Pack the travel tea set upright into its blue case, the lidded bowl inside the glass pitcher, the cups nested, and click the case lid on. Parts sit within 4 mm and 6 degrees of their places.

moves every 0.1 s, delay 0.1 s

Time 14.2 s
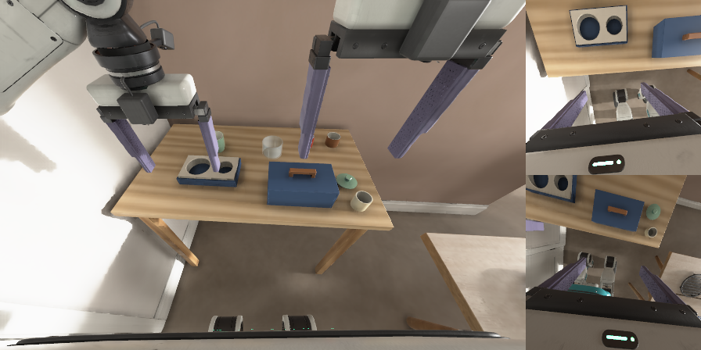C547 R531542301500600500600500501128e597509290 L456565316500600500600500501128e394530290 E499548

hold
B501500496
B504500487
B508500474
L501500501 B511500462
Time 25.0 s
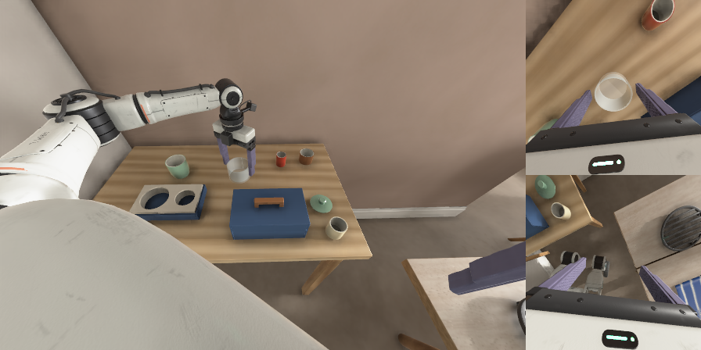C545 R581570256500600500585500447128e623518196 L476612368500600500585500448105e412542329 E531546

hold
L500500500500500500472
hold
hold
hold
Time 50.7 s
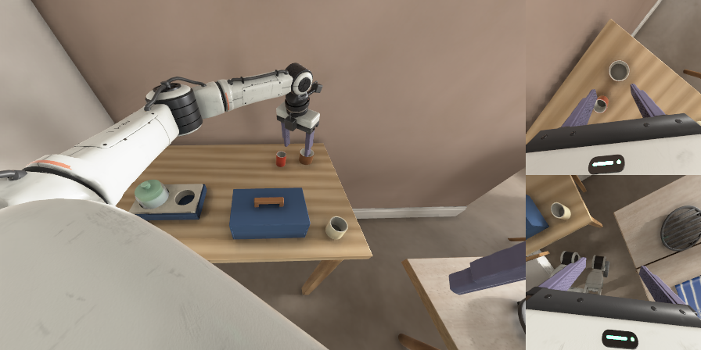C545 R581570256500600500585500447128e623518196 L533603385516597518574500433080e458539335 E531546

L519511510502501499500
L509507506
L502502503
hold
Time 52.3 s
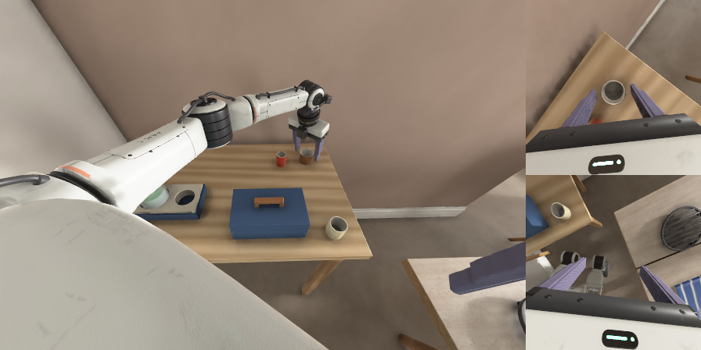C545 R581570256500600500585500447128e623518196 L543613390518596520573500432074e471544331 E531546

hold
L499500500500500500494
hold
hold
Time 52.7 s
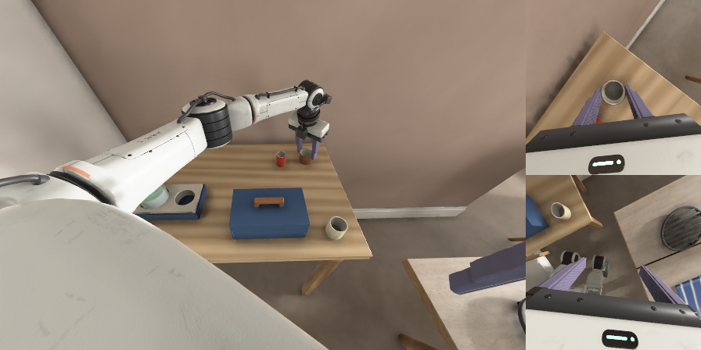C545 R581570256500600500585500447128e623518196 L543613390518596520573500432056e471544331 E531546

hold
L500490500
L499480499
L493468496500501500500e484484506
L485462493500502500500e472480509
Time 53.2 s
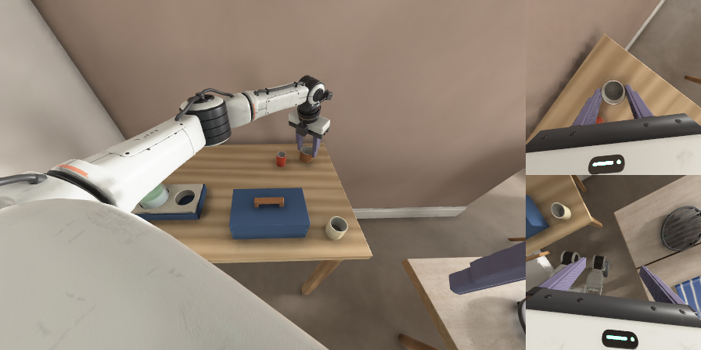C545 R581570256500600500585500447128e623518196 L543609390519596520573500432056e470542331 E531546

L473466486500503500500
L462478480499504500500
L456489478499505500500
L454497477499505500500
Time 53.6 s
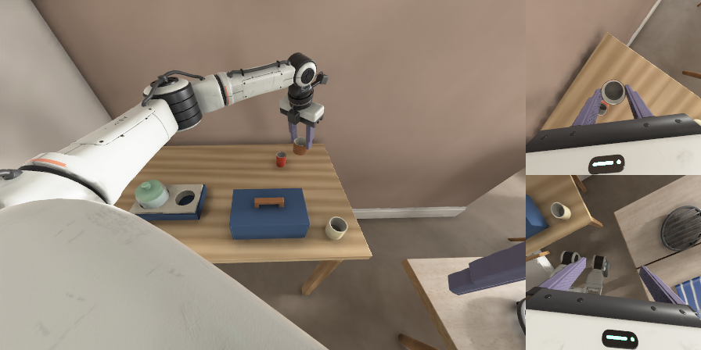C545 R581571256500600500585500447128e623518196 L532595384520596520570501429056e452536336 E531546

L453501475498505500500
L452502475498505501500
L453502476499505501500e449499488
L453502476499505500500e449497484
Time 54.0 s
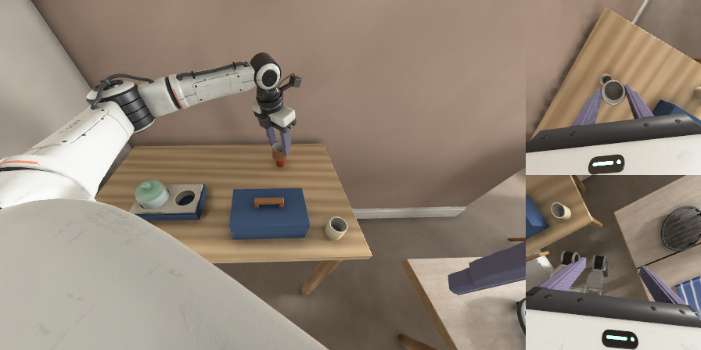C545 R581570256500600500585500447128e623518196 L509594372522596518564500423056e421537333 E531546

L453502476499505500500
L453502476499505501500
L453502476499505501500
L453502476499506501500
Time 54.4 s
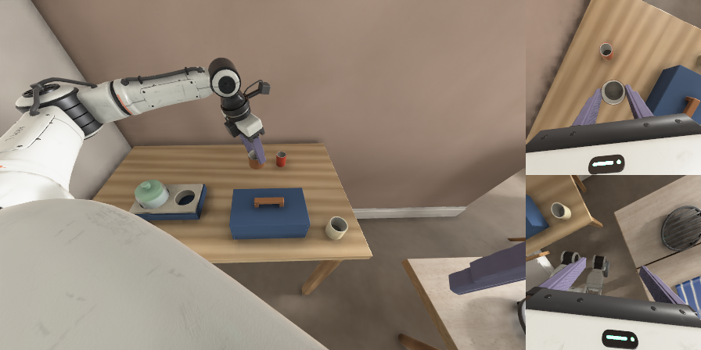C545 R581570256500600500585500447128e623518196 L490595363523596517559500419056e405537326 E531546

L453501476499506500500
L453501476499505500500
L453501476499505501500
L454502476499505501500
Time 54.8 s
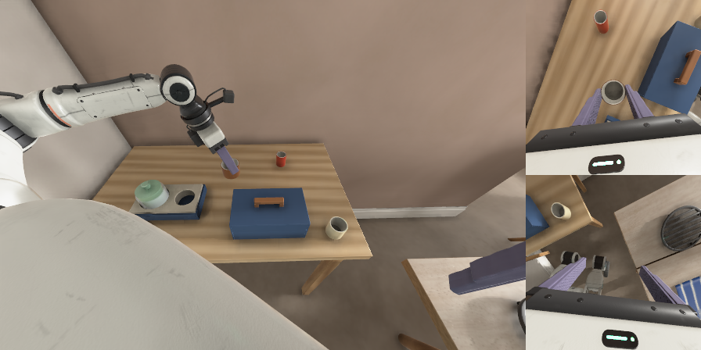C545 R581570256500600500585500447128e623518196 L467595351524596515551500414056e382534305 E531546

L453502476499505500500
L454502477500505500500
L456505478500505501500e479494450
L460509480499504501500e484498454
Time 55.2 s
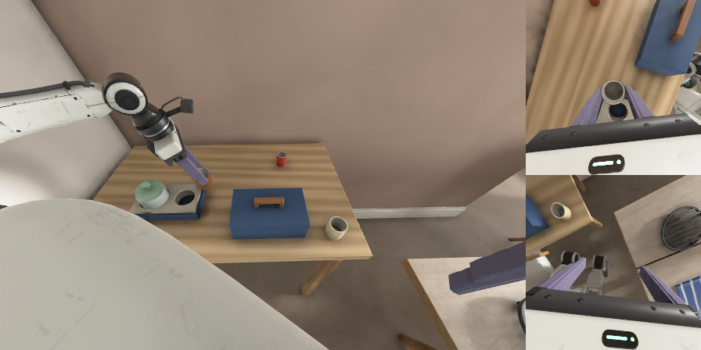C545 R581570256500600500585500447128e623518196 L447596341525596513544500410056e370530283 E531546

L472512486499503500500e492496469
L484513492e497496484
L493509496e499500494
L498503499e499500497
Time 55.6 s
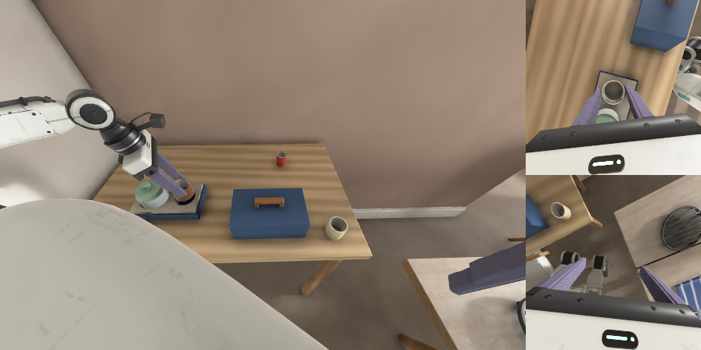C545 R581570256500600500585500447128e623518196 L436601336526596511541499409056e368529274 E531546

hold
hold
hold
hold
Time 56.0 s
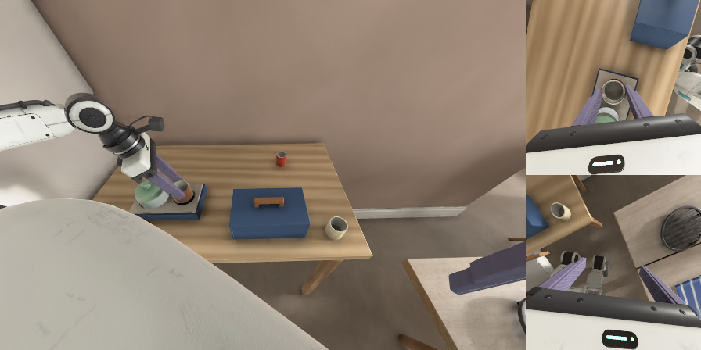C545 R581570256500600500585500447128e623518196 L436602335525596511541500409056e368529273 E531546

L501501501
L501503500
L500507500
L500509500
L500511500
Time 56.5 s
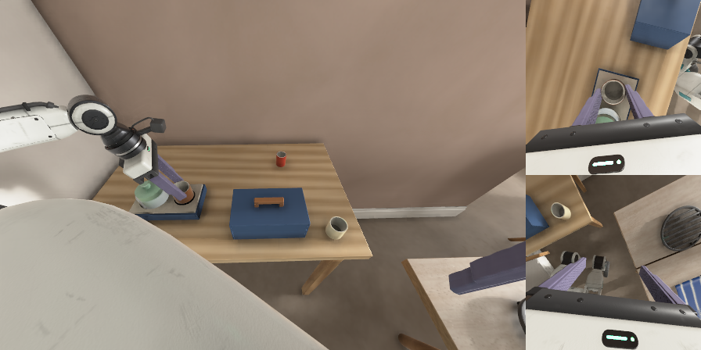C545 R581570256500600500585500447128e623518196 L436604335525596511541500409056e368529274 E531546

L500511500
L500511500
L500509500
L500507500
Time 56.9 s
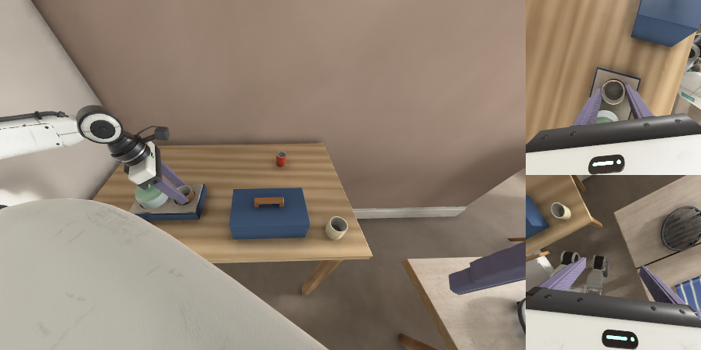C545 R581570256500600500585500447128e623518196 L436609335525596511541500409056e368529275 E531546

L500505500
hold
hold
L500500500500500500514
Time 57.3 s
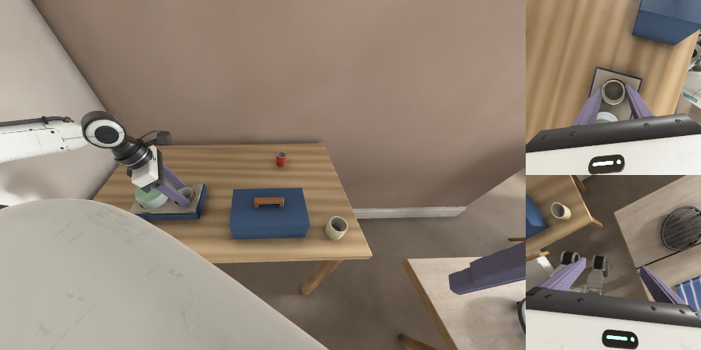C545 R581570256500600500585500447128e623518196 L436610335525596511541500409056e368529275 E531546

hold
hold
hold
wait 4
L500491500
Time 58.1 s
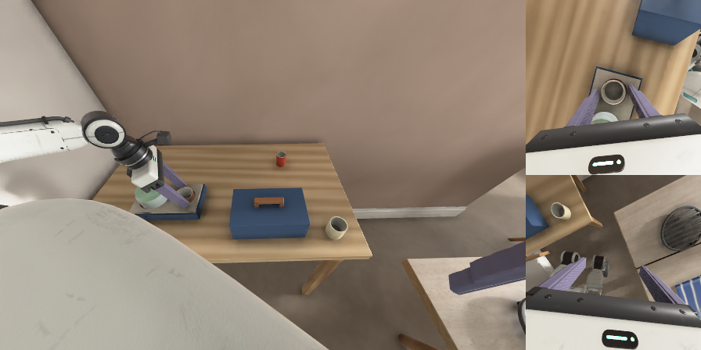C545 R581570256500600500585500447128e623518196 L436610335525596511541500409070e368529275 E531546

L500479500
L503466499
L508458498e500506501
L520462495499500502500
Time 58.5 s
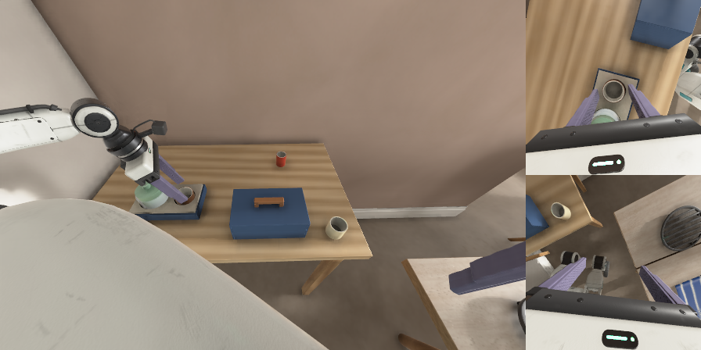C545 R581570256500600500585500447128e623518196 L437602335525596511541500409070e368528274 E531546

L534472493499501503500
L545486491498501503500
L550496489498500503500
L552500489498500503500
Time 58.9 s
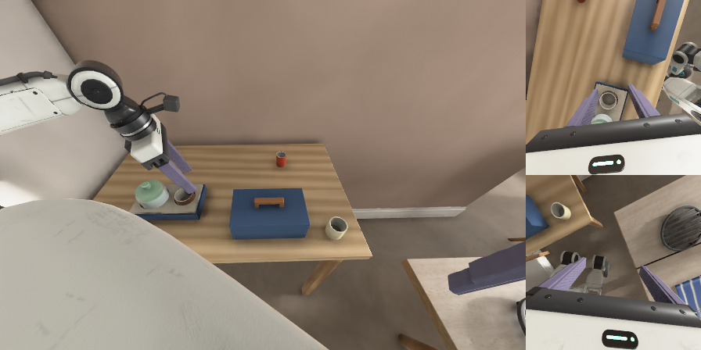C545 R581571256500600500585500447128e623518196 L453589332521597510541500409070e374532293 E531546

L552500489498500503500
L552500488499500503500
L552500488499500502500
L551500489498500502500e555503545
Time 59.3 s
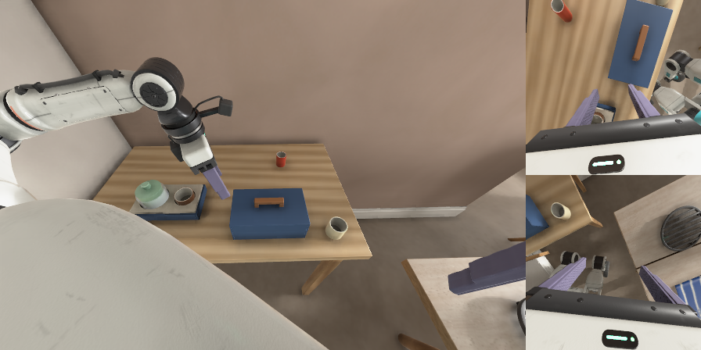C545 R581570256500600500585500447128e623518196 L476589327516598508541501409070e394536318 E531546

L551500489498500503500
L552500489499500503500
L552500488499500502500
L551500488498501502500
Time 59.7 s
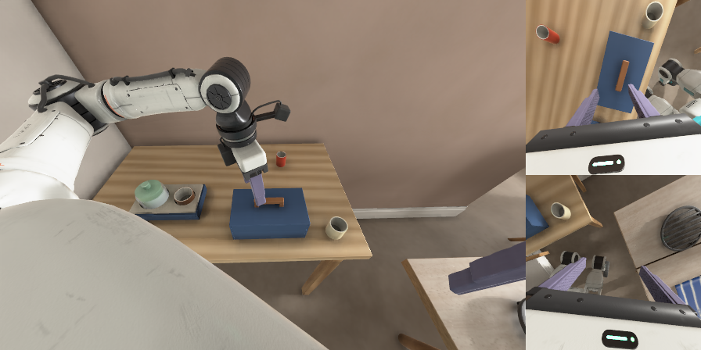C545 R581570256500600500585500447128e623518196 L496589322511599505541500409070e415536331 E531546

L551500488498501503500
L552500489499500503500
L552500489499500502500e558494501
L551500489499500502500
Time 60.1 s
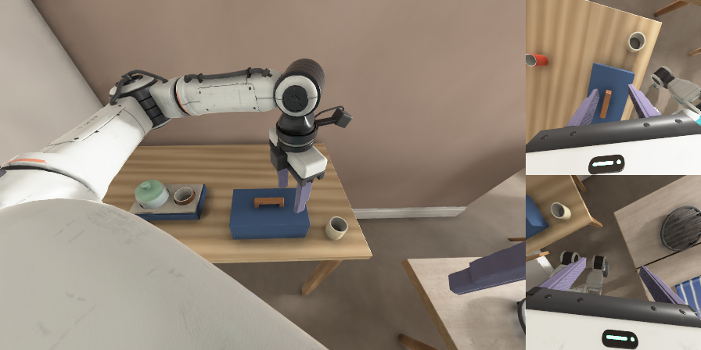C545 R581570256500600500585500447128e623518196 L521589317505600503541500409070e450535336 E531546

L551500489499500502500
L550505489499500502500
L546512490499500502500
L532527493
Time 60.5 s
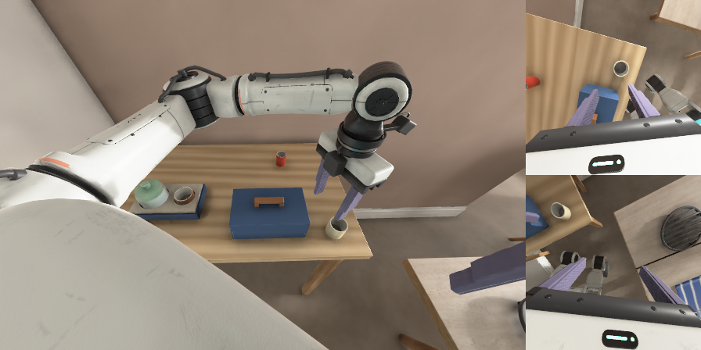C545 R581570256500600500585500447128e623518196 L541589312501600501541500409070e469534332 E531546

L518539497
L507537500500501499500
L502526500e500511499
L501513500500500499500e499504500
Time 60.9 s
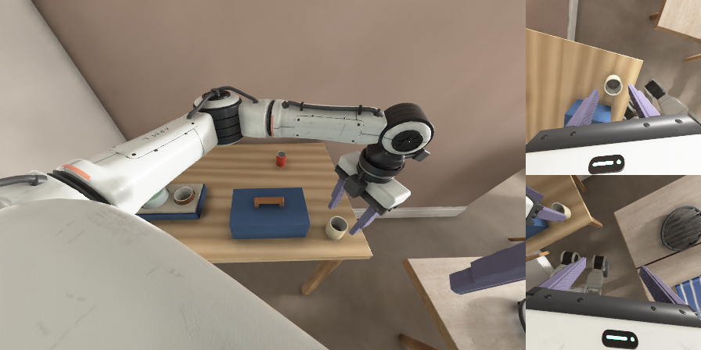C545 R581570256500600500585500448128e623518196 L551603310499600500541501409070e478540328 E531546

Le497501501
hold
hold
L499504500
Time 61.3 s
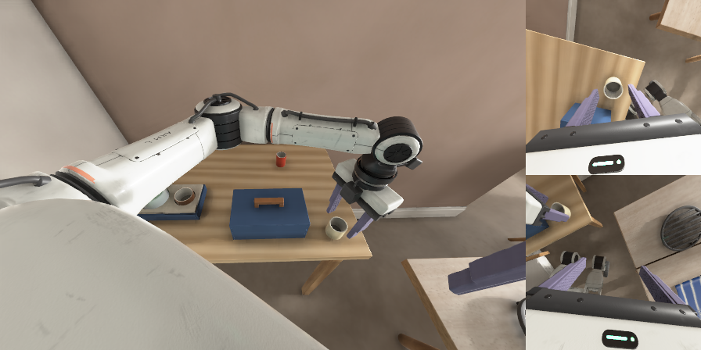C545 R581571256500600500585500447128e623518196 L551607310500600500541500409070e478542328 E531546

L499509500
L500511500
L500509500
L500505500
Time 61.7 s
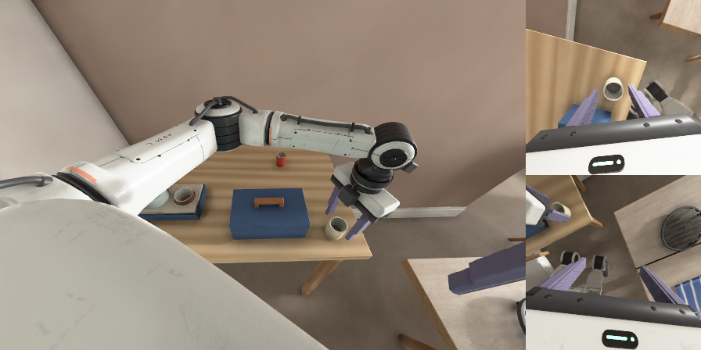C545 R581570256500600500585500447128e623518196 L551611310500600500541500409070e478544328 E531546

hold
hold
L500500500500500500474
hold
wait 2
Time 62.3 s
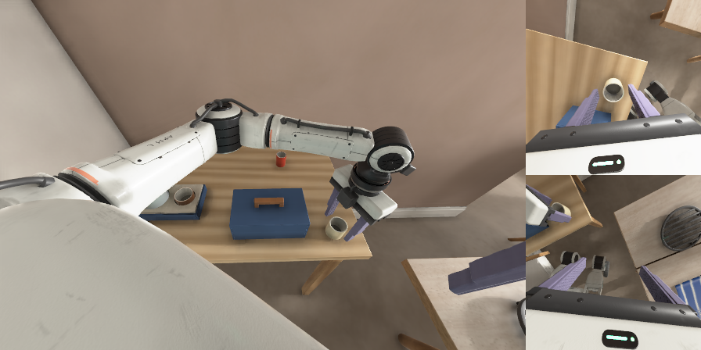C545 R581570256500600500585500447128e623518196 L551612310500600500541500409068e478545328 E531546

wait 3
L500500500500500500495
hold
hold
L500491500
L500480500
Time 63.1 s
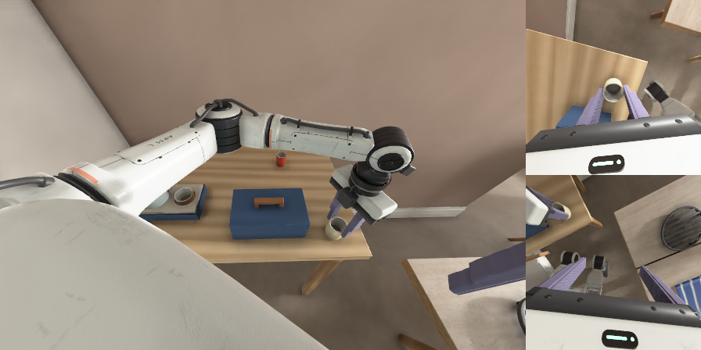C545 R581570256500600500585500447128e623518196 L551611310500600500541500409047e478544328 E531546

L498467500
L496458501
L492453502e496474504
L487452503e492473504
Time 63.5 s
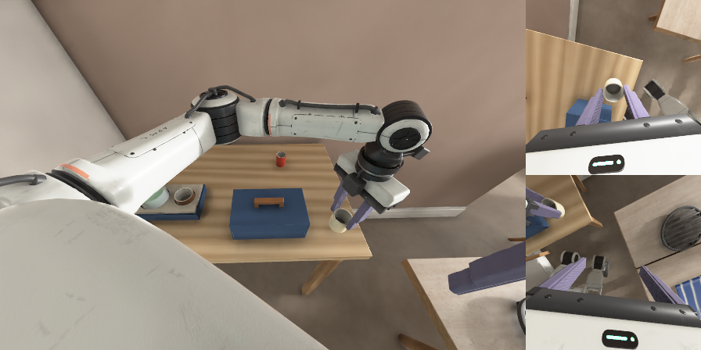C545 R581570256500600500585500447128e623518196 L550596310501600500541500409047e476535329 E531546

L478456505e482476507
L469464507e474472508
L460478509e463480510
L453491510e455496511
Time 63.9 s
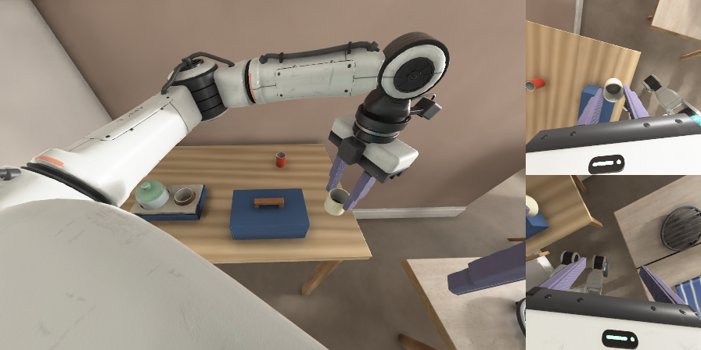C545 R581571256500600500585500447128e623518196 L538578313501600501541500409047e464525333 E531546

L450498510e453501509
L449501511
L449501511
L449502511
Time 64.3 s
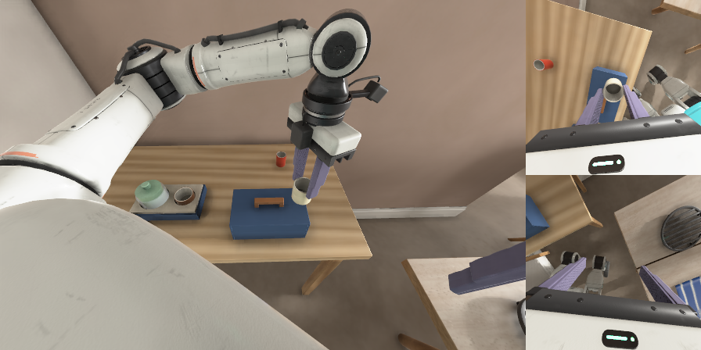C545 R581570256500600500585500447128e623518196 L516577318501600501541500409047e442526336 E531546

L450502511
L450502511
L449502511
L449502511
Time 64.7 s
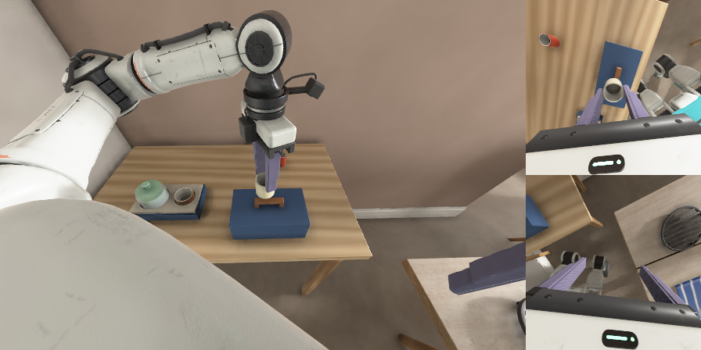C545 R581570256500600500585500447128e623518196 L494577323501600500541500409047e418529332 E531546

L450502511
L450501511
L450501511
L450501511
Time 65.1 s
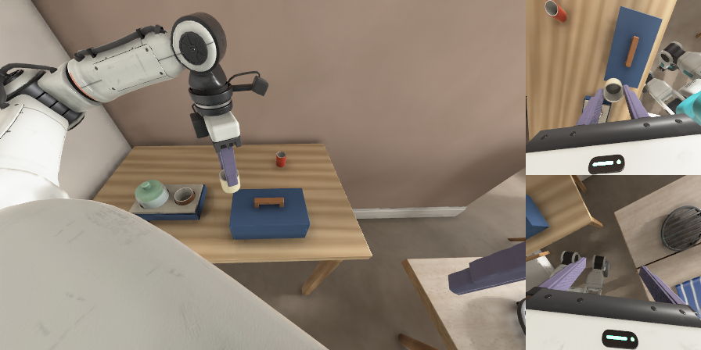C545 R581570256500600500585500447128e623518196 L472578328501600500541500409047e396532320 E531546

L450501510
L451503510
L452509510
L455518510
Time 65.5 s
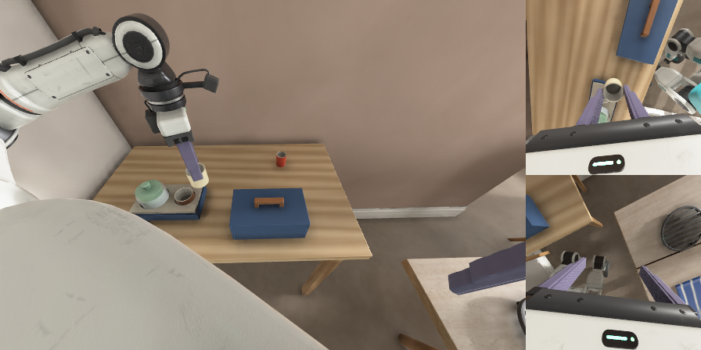C545 R581570256500600500585500447128e623518196 L452579332501600500541500409047e384532307 E531546

L466529508
L478535505
L489531503
L496523501
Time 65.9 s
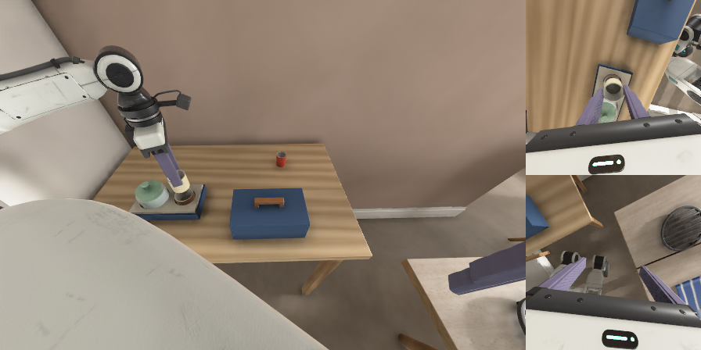C545 R581570256500600500585500447128e623518196 L437591335500600499541499409047e375532294 E531546

L499512500
hold
hold
L500501500
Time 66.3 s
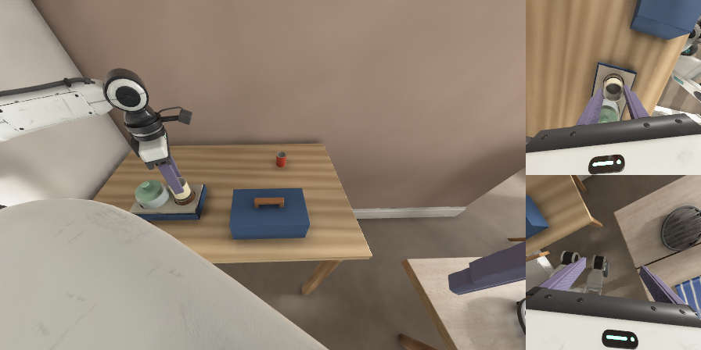C545 R581570256500600500585500447128e623518196 L436597335500600500541500409047e374532292 E531546

L500504500
L500508500
L500511500
L501513500
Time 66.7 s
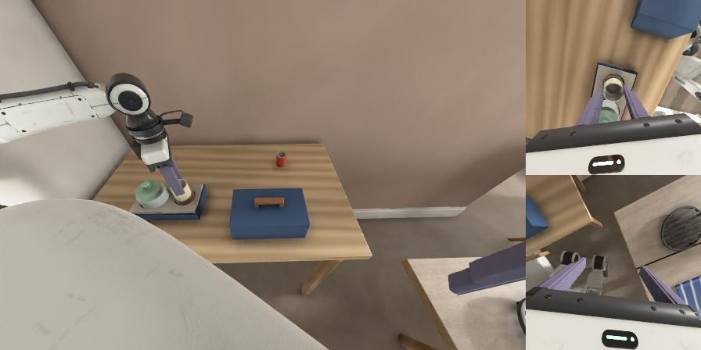C545 R581570256500600500585500447128e623518196 L436600335500600500541500409047e374532292 E531546

L500514499
L500513500
L500512500
L500509500
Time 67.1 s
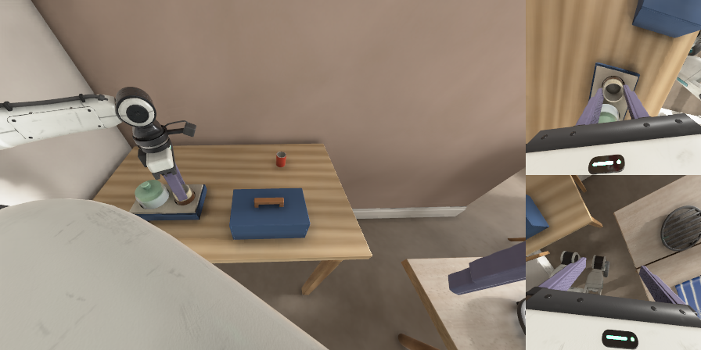C545 R581570256500600500585500447128e623518196 L436606335500600500541500409047e374532293 E531546

L500505500
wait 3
L500500500500500500514
hold
hold
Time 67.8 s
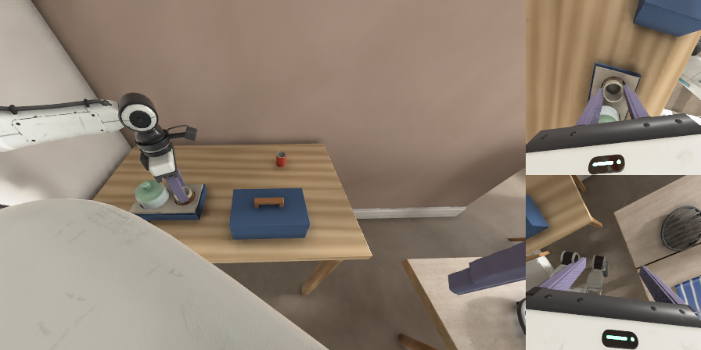C545 R581570256500600500585500447128e623518196 L436608335500600500541500409047e374532293 E531546

hold
hold
hold
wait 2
L502492501
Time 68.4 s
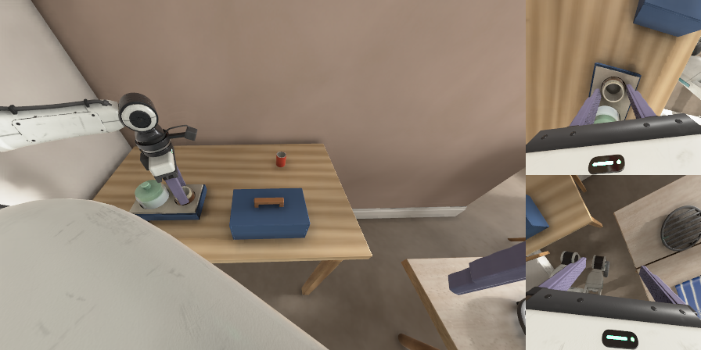C545 R581570256500600500585500447128e623518196 L436608335500600500541500409061e374532293 E531546

L506483504
L520482512
L533485520
L540490525
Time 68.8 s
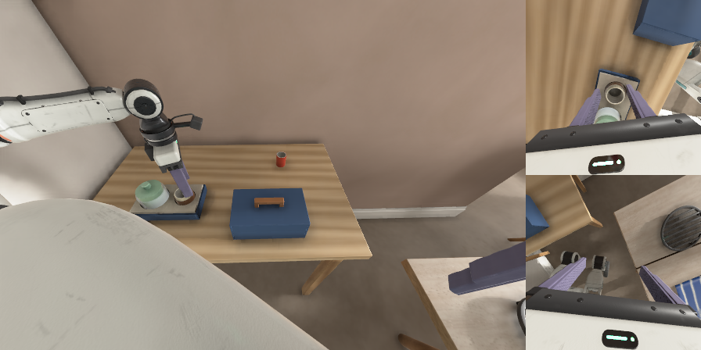C545 R581570256500600500585500447128e623518196 L442601339500600500541500409061e377533297 E531546

L543495527e534507544
L545498527e538504541
L545499527e540504536
L544500527e541502532
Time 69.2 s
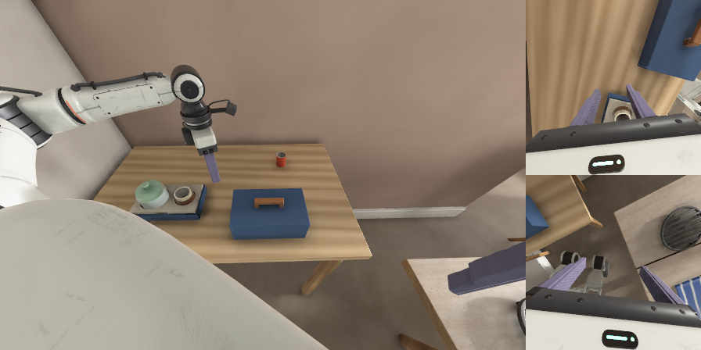C545 R581571256500600500585500447128e623518196 L461599351500600499541500409061e392536316 E531546

L544501527e543502528
L545501528
L544502527
L544503527
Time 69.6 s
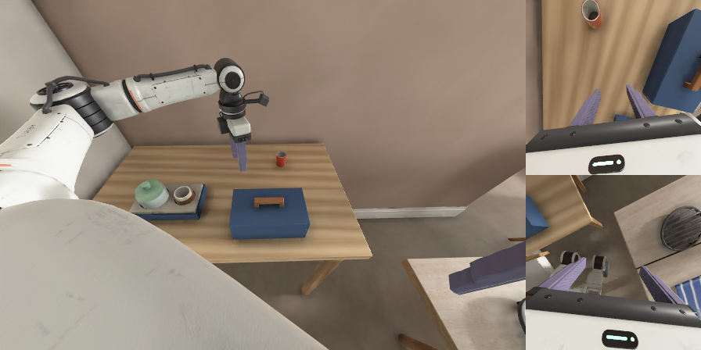C545 R581570256500600500585500447128e623518196 L481599363500600499541499409061e411537329 E531546

L544503528
L544504528
L544505528
L542507527
